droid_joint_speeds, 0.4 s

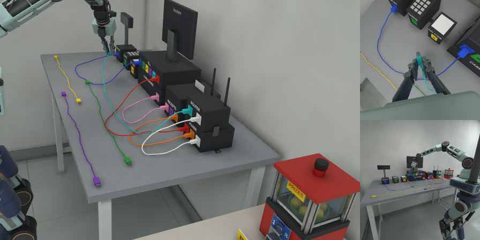R joints -1 55 53 81 -50 40 8, 588 415 1016, 26 37 -89, 83 -56 1, 15. Torso joints 419. Base. Camera 156 -1297 1547, 40 79 -46, 91 -41 8

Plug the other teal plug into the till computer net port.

[0.23, -0.43, -0.21, 0.45, -0.02, -0.21, 0.73, 1.00, -0.001, 0.000, 0.000, 0.000]
